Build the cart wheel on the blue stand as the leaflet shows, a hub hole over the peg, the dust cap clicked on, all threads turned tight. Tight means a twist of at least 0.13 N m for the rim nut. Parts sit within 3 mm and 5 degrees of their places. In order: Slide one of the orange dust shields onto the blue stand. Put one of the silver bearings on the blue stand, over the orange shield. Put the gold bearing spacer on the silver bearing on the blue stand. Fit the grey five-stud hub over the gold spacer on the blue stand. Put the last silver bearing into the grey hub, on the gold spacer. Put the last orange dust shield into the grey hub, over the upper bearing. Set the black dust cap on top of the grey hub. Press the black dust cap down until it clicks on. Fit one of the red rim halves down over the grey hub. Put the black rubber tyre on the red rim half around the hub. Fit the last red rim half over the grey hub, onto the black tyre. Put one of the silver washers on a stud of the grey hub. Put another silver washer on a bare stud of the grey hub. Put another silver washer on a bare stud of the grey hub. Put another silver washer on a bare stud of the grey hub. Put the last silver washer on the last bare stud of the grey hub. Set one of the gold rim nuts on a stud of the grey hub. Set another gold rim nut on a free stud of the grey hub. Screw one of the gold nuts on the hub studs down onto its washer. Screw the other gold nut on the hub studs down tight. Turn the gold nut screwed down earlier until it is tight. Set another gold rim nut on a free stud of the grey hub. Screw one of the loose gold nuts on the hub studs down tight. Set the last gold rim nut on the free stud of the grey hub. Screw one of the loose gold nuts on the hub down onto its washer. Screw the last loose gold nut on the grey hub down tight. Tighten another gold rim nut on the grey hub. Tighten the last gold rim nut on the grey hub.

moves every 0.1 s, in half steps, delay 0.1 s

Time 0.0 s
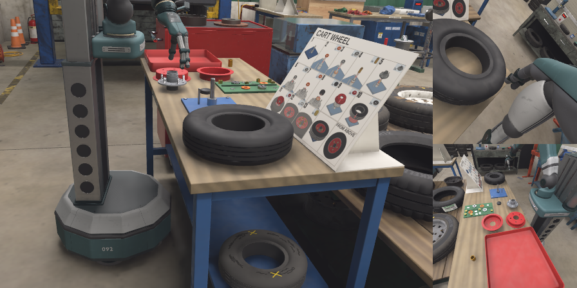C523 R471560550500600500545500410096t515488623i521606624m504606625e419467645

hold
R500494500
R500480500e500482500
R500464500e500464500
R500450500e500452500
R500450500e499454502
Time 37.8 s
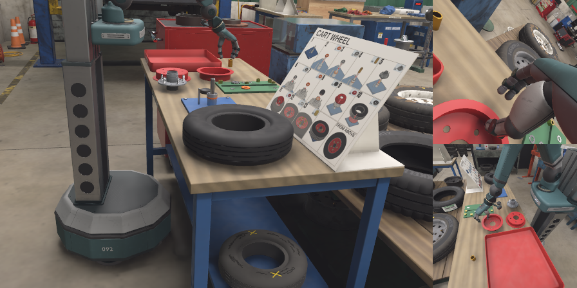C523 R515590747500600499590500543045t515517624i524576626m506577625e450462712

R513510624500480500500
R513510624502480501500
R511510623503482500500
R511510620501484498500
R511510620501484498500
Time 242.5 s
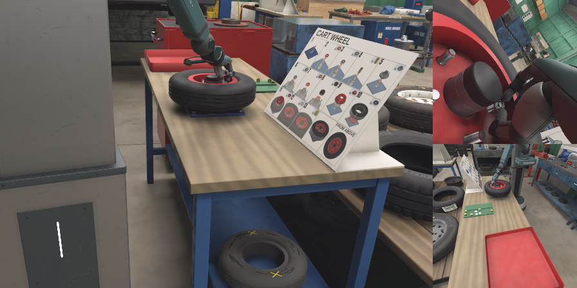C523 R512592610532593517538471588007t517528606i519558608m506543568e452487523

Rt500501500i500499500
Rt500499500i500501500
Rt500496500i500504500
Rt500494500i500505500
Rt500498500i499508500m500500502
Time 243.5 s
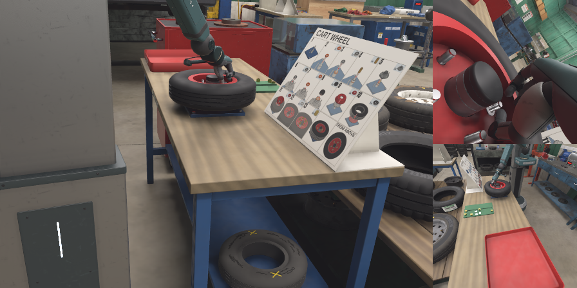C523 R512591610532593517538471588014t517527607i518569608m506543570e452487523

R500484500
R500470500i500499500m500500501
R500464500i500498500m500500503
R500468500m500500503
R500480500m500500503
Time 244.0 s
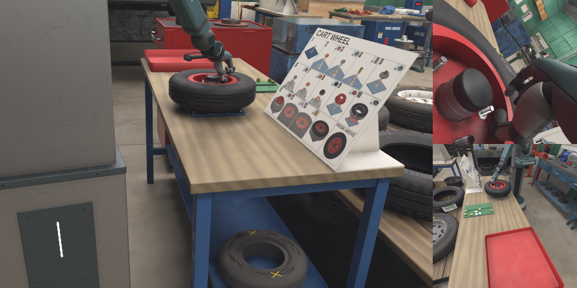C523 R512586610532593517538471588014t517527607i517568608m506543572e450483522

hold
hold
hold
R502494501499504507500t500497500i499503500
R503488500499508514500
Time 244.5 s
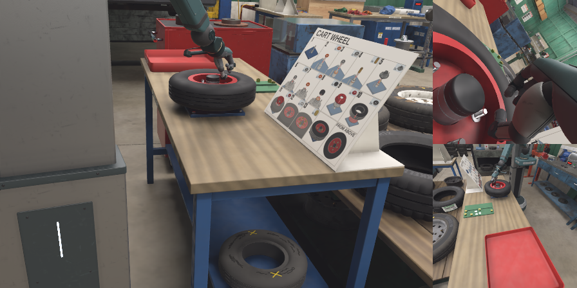C523 R512584610530594516539472588014t517527607i517568608m506543574e450482521

R503482500498512519500
R503482500496512520500
R503480503495514522500
R504480501495514522500
R504480501496514520500
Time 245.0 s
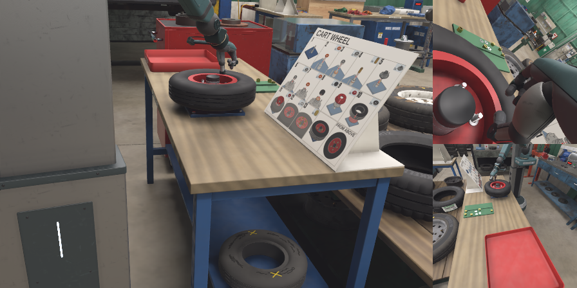C523 R512580610514598511553483583018t517524607i517570608m506543574e450481520

R503480500496514520500
R503482500496516520500
R503482500495516519500
R503486500495514516500
R502488501497510513500
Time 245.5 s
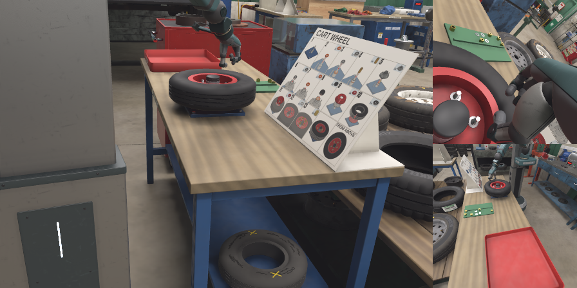C523 R512575610498600507565496576018t517524607i517570608m506543574e451481520

hold
hold
R500500500500500500500
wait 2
B506500500
B517500500
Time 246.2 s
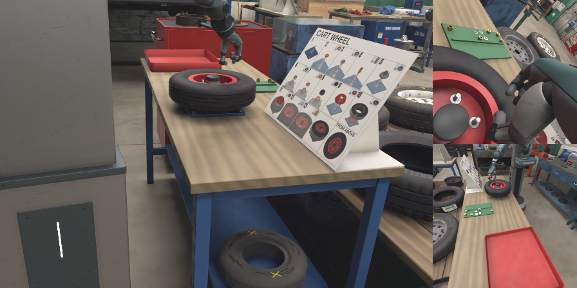C523 R512574610496600506567498574018t517524607i517570608m506543574e451482520

R499500502 B530500500
B541500500
B550500500
B558500500
B565500500
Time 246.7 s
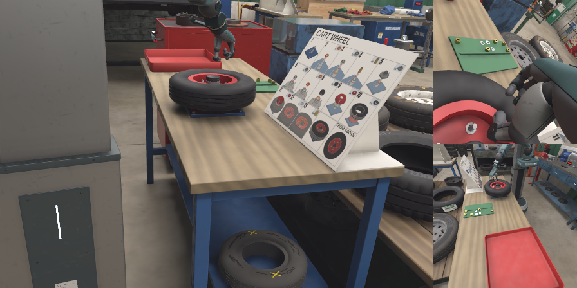C523 R506574627496600506567498574018t517524607i517570608m506543574e445482535

B569500499
B570500499
B569500499
B565500500
B559500500
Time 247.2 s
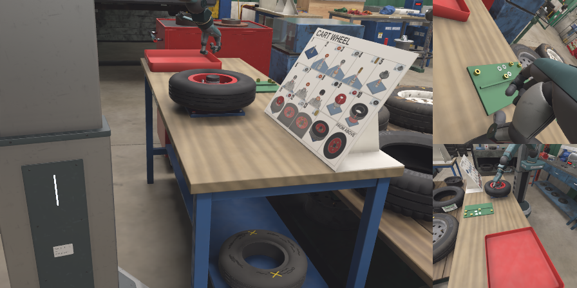C523 R492574663496600506567498574018t517524607i517570608m506543574e430482573

B551500500
B542500499
B531500499
B519500500
B508500500
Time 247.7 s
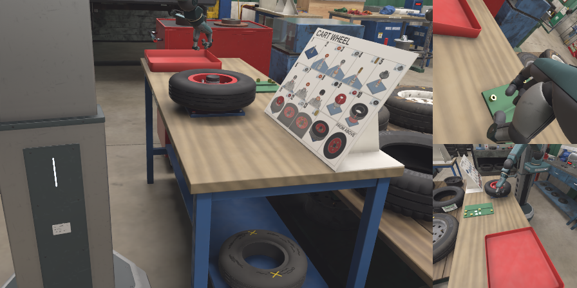C523 R485574680496600506568498574018t517524607i517570608m506543574e423482590

B505500498
B509500496
B516500493
B523500490
B529500487
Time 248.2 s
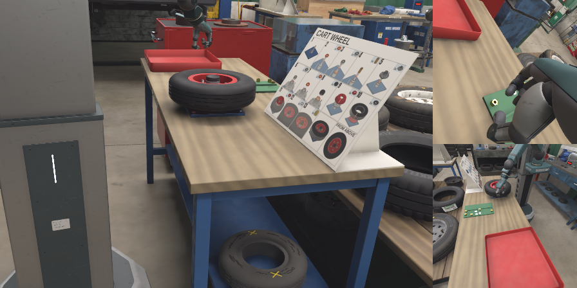C523 R485574684496600506568498573018t517524607i517570608m506543574e422482595

B536499484
B541499481
B547499480
B552499480
R501500498 B557499477
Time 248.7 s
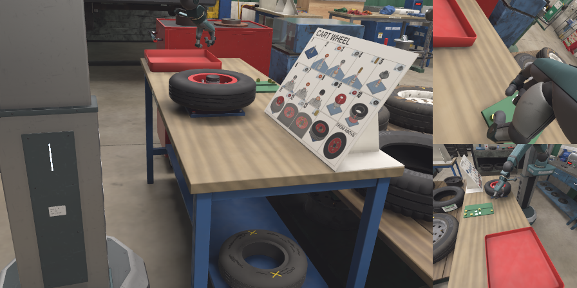C523 R488574698496600507573498568018t517524607i517570608m506543574e419482614

B561499474
B564498472
B568498470
B571498470
B574498470
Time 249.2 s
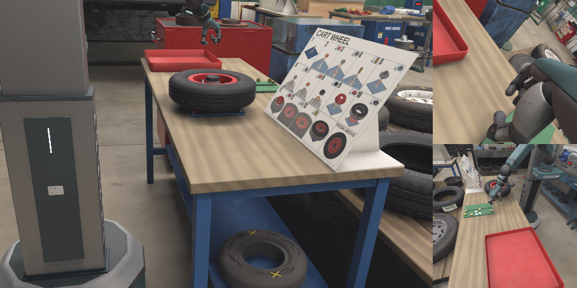C523 R495574718497600507580498560018t517524607i517570608m506543574e418481642

B576498468
B577497467
B578497467
B578497467
B578498469
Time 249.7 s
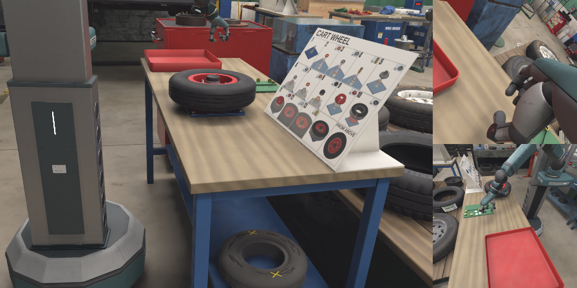C523 R505574741498600507587498550018t517524607i517570608m506543574e420481675

B577498468
B575498468
B573497468
B571498470
B568498473
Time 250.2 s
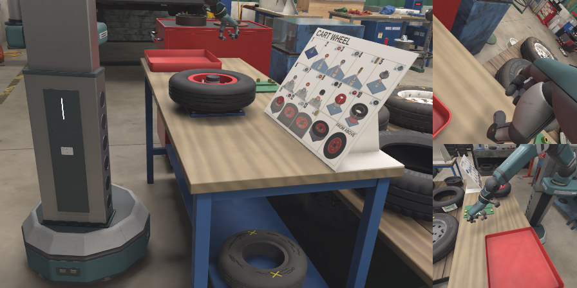C523 R518574762499600507592498540018t517524607i517570608m506543574e425482706

B564498474
B561498474
R501500498 B557498477
B552499479
B546499481
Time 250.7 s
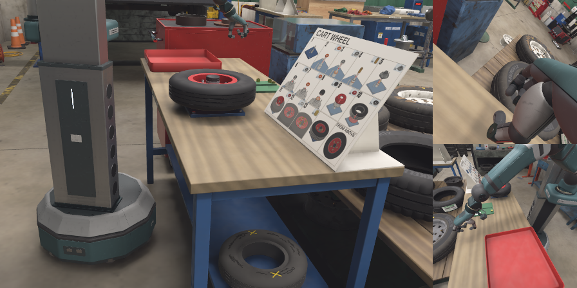C523 R530574778499600507595498531018t517524607i517570608m506543574e432482730

R498498499 B540499483
B535499485
B529499489
B523499492
B516499494
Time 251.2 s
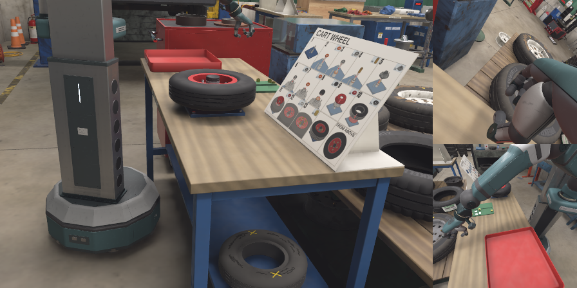C523 R537574787500600507596498527018t517524607i517570608m506543574e437482744

B509499496
hold
hold
hold
hold
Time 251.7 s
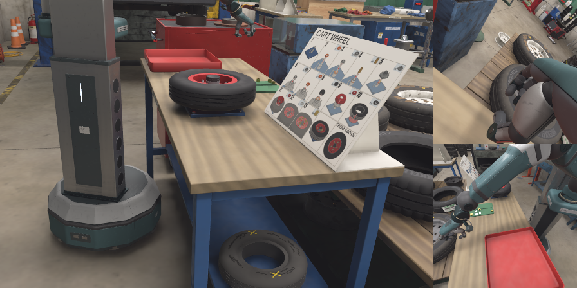C523 R537574788500600507596498526018t517524607i517570608m506543574e437482746

hold
hold
hold
hold
hold
R501508477500504500500 B500500500
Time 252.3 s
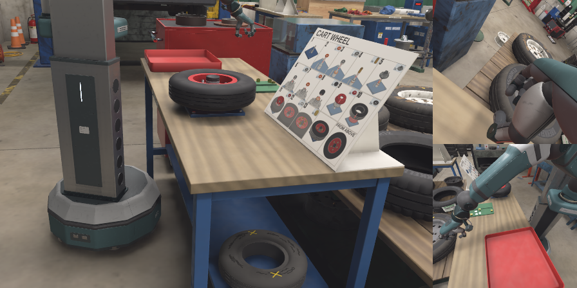C523 R537574788500600507597498526018t517524607i517570608m506543574e437482745

R502516453500508500500
R505524424500512500500
R506528407500514500500
R507532397500516500500
R506532394500516500500
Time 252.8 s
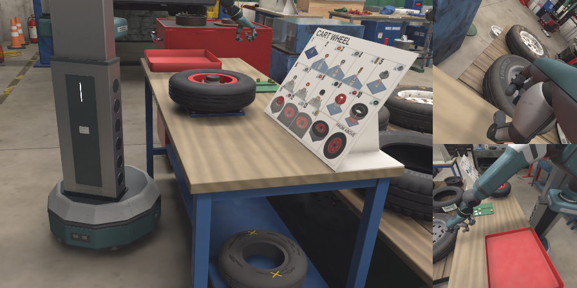C523 R538579774500600508598498519018t517524607i517570608m506543574e438480740

R505532393500516500500
R505532393500516500500
R506532394500516500500
R506532394500516500500
R506532394500516500500
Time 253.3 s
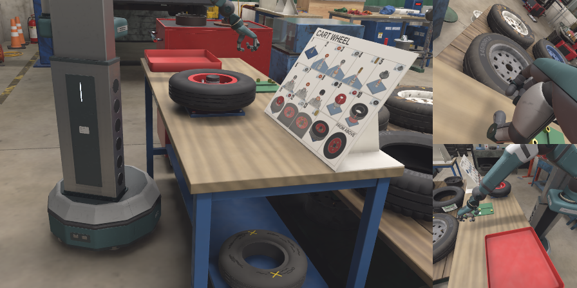C523 R540588745502600507600498503018t517524607i517570608m506543574e442482727

R505532393500518500500
R506536394500518500500
R507538397500516500500
R507540403500514500500
R504540413500514500500
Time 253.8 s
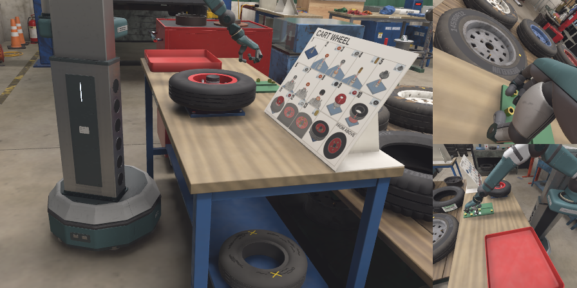C523 R541597719503600507599498487018t517524607i517570608m506543574e445487716

R502536437500510500500
R502528460500506500500
R501516480
R499506492
hold
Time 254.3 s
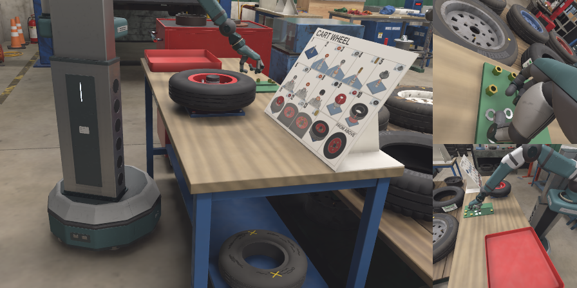C523 R542604707503600507598499481018t517524607i517570608m506543574e447492712

hold
R500524497
R498548496500500500500
R498556499
R500542500
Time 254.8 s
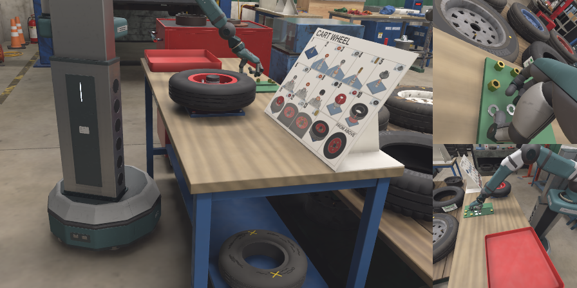C523 R541609707503600507598499481018t517524607i517570608m506543574e448496712

R500522500
hold
hold
Rt501505500i501495500
hold
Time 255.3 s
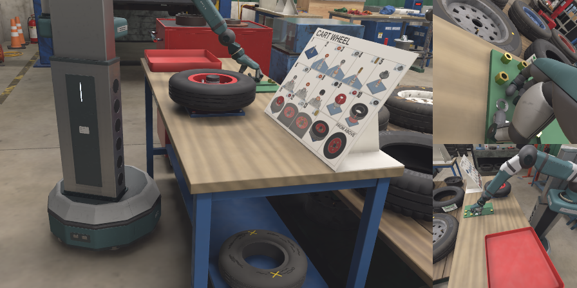C523 R541614707503600507598499481017t517525606i517569608m506543574e449500711

Ri501495500
Ri500495500
Ri500495500
Rt499497500i500495500
Rt499496500i500495500
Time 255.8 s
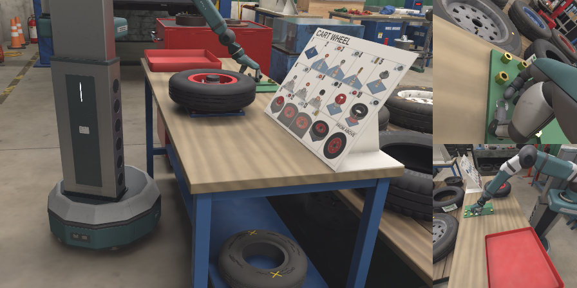C523 R541614707503600507598499481009t518529606i518561608m506543574e449500711

Ri500495500
R497502500i501495500
Ri501495500
Ri500498500
Rt500502500i500499499
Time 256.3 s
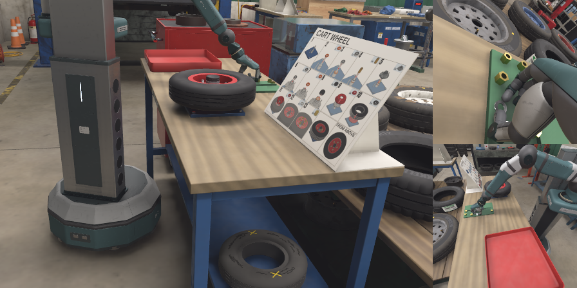C523 R541614707503600507598498481010t517525606i519556608m506543574e449499711

Rt500505499i500498498m500500497
Rt501504499
Ri501496498m500500497
Rm500500497
hold
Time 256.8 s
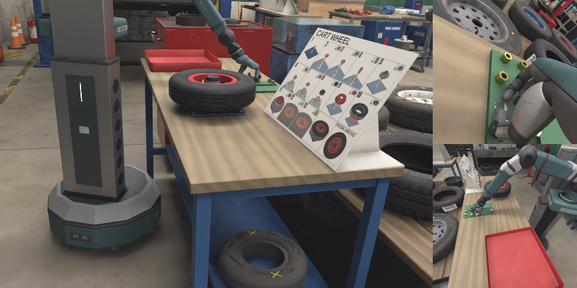C523 R541614707503600507598499481008t518527607i519558608m506543570e449499711

Rm500500497
hold
R502492501m500500497
R500470500
R498446499
R494430495498500499500t499502499m500501498
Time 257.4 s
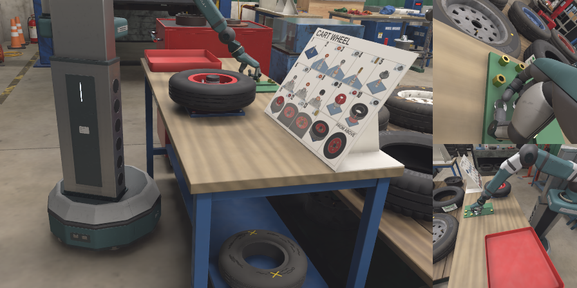C523 R541610707503600507598498481008t518527607i519558608m507543566e449498711

R483422483495496493500
R463416467489494488500
R444414452484492485500
R434416441480492484500
R433424440477492484500
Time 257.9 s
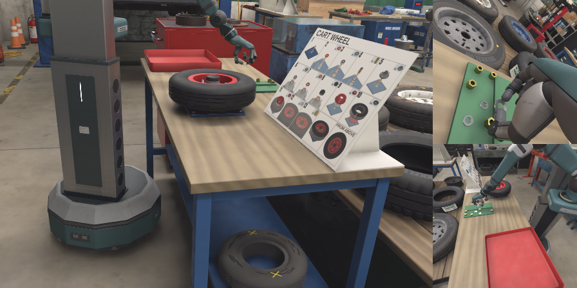C523 R531588697514599496598486487009t517527607i519557608m507544564e437474709

R434430441477492484500
R444440449479494485500
R459454462485496490500
R476472475491498495500
R490488490
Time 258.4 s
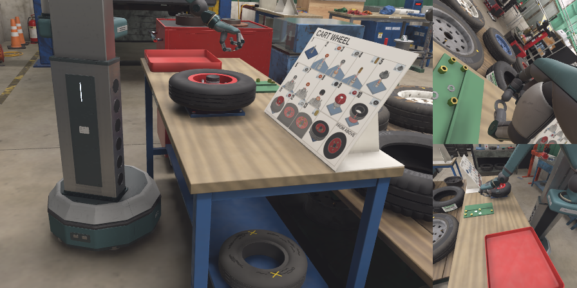C523 R519574686525595482596474494009t517527607i519557608m507544564e425462706

hold
hold
hold
R500500500500500500500 B497500500
B490500501
R500500497 B478500502
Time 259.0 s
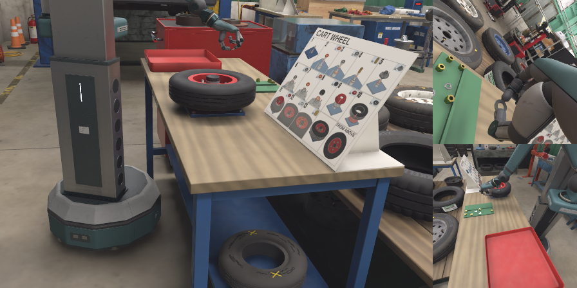C523 R519573685525595481596474494009t517527607i519557608m507544564e424461705

B466500503
B455500504
B447500505
B440500506
B434500507
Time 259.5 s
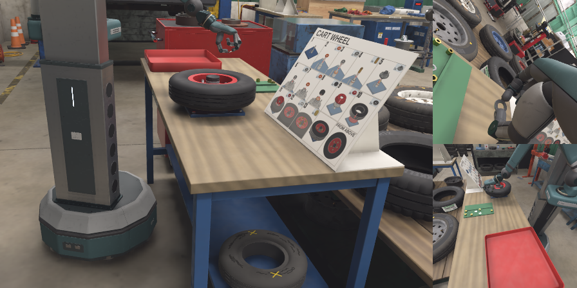C523 R515573664525595482596474496009t517527607i519557608m507544564e420461683

B430500508
B430500508
B432499508
B435499508
B440500507
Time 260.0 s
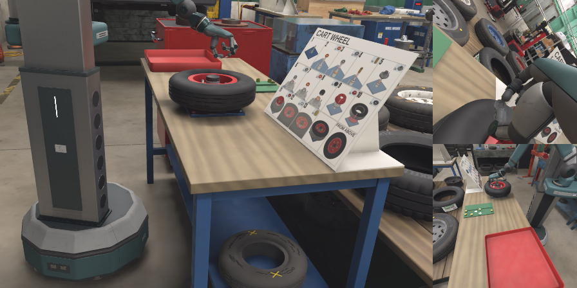C523 R510573634526595483596474499009t517527607i519557608m507544564e414461650

B448500504
B457500505
B468500505
B480500503
B491500501
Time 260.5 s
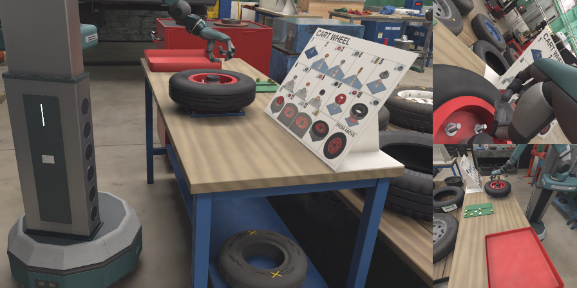C523 R507573616526595483596474500009t517527607i519557608m507544564e412461631

hold
hold
hold
hold
hold
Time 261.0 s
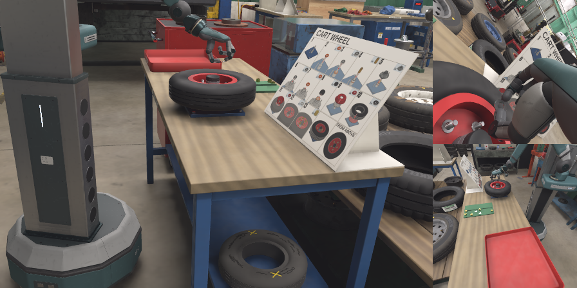C523 R507573616526595483596474500009t517527607i519557608m507544564e412461630

hold
R494502479500504500500
R485504455500508500500
R478506428500514500500
R475510417500516500500
R479528431500514500500
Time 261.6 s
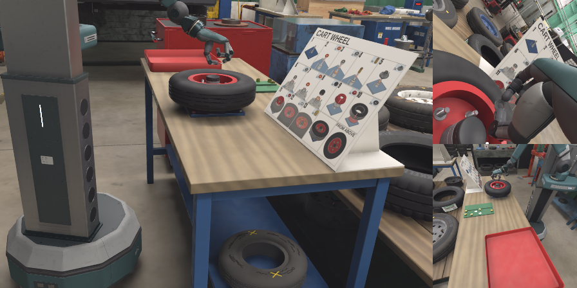C523 R504574605525595481596474493009t517527607i519557608m507544564e411461625

R485544455500508500500
R492548478
R496540492
R498522496500500500500t500503497i500496498
R500508497
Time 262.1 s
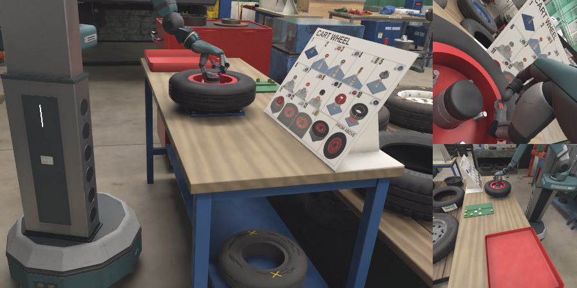C523 R501584597523595480596474488009t517527607i519557608m507544564e415467622

R500500500
hold
R500502500
R500508500507506498500
R500518500511510496500
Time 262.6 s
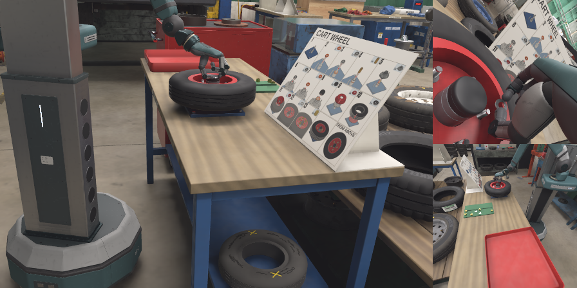C523 R501585597523595480596474488008t518528606i518559609m507544564e416468621

R500524500511510496500
R500526500510506498500
R500522500506504499500t499501499
R499516502
R500508500
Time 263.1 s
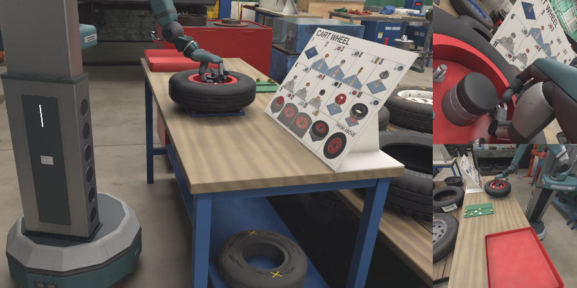C523 R501591598524596486594473479008t517528606i518558609m507544564e419471620

R500504500
R500504497
R498504496
hold
R498500499500500500500i501495498
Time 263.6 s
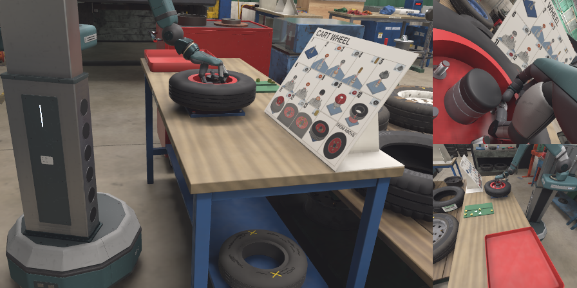C523 R501592597524596486594473479008t517528606i518558609m507544564e419472620

hold
hold
Ri501496498
Rt500501500i500499500
Rt500499500i500501500
